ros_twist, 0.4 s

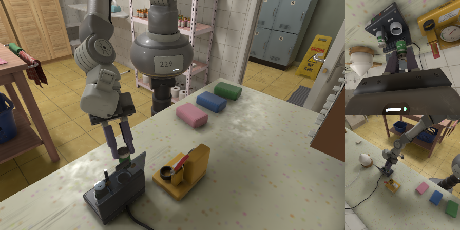R 721 -254 126, 63 14 -77, -22 98 0, 24. Camera 1062 -241 462, -78 23 -58, 26 96 3

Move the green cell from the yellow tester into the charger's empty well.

twist: {linear: {x: 0.004, y: -0.006, z: 0.000}, angular: {x: 0.00, y: 0.00, z: 0.00}}
gripper: {position: 0.000}
